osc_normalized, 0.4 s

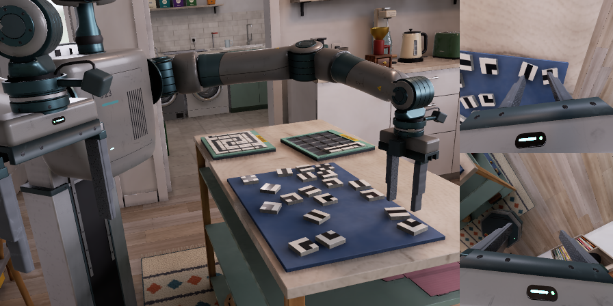R 397 -452 259, 0 0 -100, 0 -100 0, 128. L 751 207 64, -1 0 -100, 82 -57 -1, 60. Base. Camera 817 -776 509, -45 84 -31, 89 45 -7

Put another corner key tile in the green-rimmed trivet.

[0.000, 0.000, 0.000, 0.000, 0.000, 0.000, -1.00, 0.083, -0.125, -0.083, 0.008, -0.006, 0.018, 0.06, 0.000, 0.000, 0.000]
